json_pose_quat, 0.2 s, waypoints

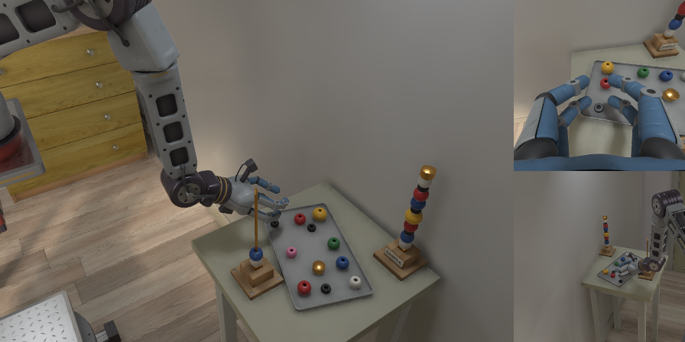R 725 -364 88, 84 -11 -53, -14 -99 0, 25, tips 18 -21 146, 18 20 146, -18 21 146, -18 -21 146. Camera 297 -957 761, 42 66 -62, 84 -54 0
{"arm": {"position": [0.725, -0.364, 0.088], "rotation": [0.031, 0.873, -0.061, 0.483], "gripper": 0.025, "thumb": [0.018, -0.021, 0.146], "index": [0.018, 0.020, 0.146], "middle": [-0.018, 0.021, 0.146], "ring": [-0.018, -0.021, 0.146]}}

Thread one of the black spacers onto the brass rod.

{"arm": {"position": [0.732, -0.360, 0.076], "rotation": [0.021, 0.870, -0.048, 0.490], "gripper": 0.031, "thumb": [0.018, -0.023, 0.147], "index": [0.018, 0.023, 0.147], "middle": [-0.018, 0.023, 0.147], "ring": [-0.018, -0.023, 0.147]}}
